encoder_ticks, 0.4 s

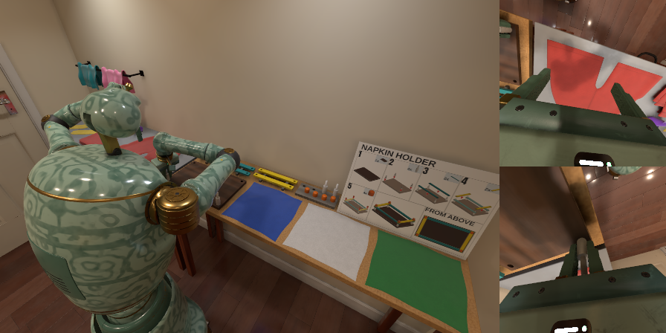R joints 100 -2 -85 103 109 -101 60, 402 135 44, 6 24 -97, -97 24 0, 17. L joints 125 74 -81 118 164 -143 104, 432 356 190, 0 0 -100, 0 100 0, 110. Torso joints 173. Base. Camera -167 -610 687, 73 39 -57, 47 -88 0
3189,2021,1082,3218,3290,894,2726,17,3472,2888,1123,3387,3914,419,3231,110,173,0,0,2048

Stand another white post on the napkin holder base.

3166,2020,1079,3214,3270,891,2721,0,3469,2887,1124,3386,3910,421,3227,110,173,0,0,2048
